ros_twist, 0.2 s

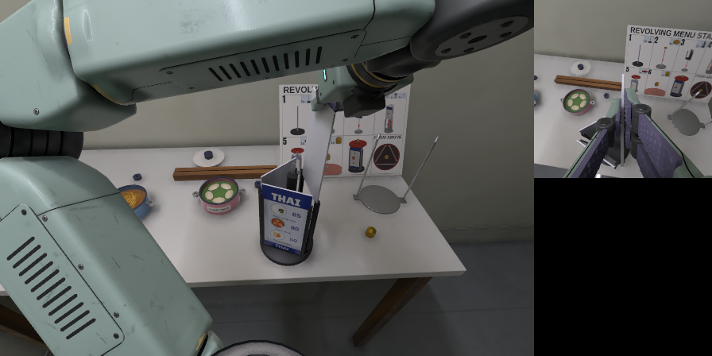R 596 -130 382, 75 6 -65, 8 -100 0, 2. Base. Camera 239 -8 550, 74 -7 -67, -9 -100 0

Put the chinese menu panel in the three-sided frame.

twist: {linear: {x: -0.001, y: -0.001, z: -0.121}, angular: {x: 0.00, y: 0.00, z: 0.00}}
gripper: {position: 0.000}
cmd_vel: {linear: {x: 0.000, y: 0.000}, angular: {z: 0.00}}
